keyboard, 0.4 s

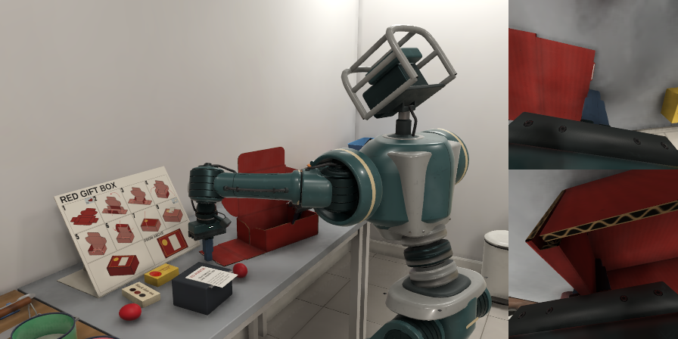R 148 587 1608, -26 91 33, -78 0 -62, 9. L -160 598 1331, -1 100 -1, -82 -1 -58, 0. Base. Camera 1390, -1 23 97, 100 2 0

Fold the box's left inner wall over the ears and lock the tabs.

R> x9 L> d2 r13 w2 i4 e1 j1
